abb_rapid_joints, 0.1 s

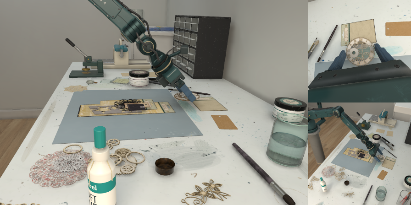R joints 0 67 70 -4 1 -3, 730 15 46, 67 6 -74, 8 -100 -1, 86. Camera 459 -712 296, 20 91 -35, 98 -20 4
MoveAbsJ [0.2,66.9,70.1,-3.7,0.9,-3.1], vmax, fine, tool0;
g_MoveTo 86.4;

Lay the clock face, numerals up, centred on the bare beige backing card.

MoveAbsJ [-0.8,73.7,55.6,-2.2,7.9,-1.6], vmax, fine, tool0;
g_MoveTo 85.1;
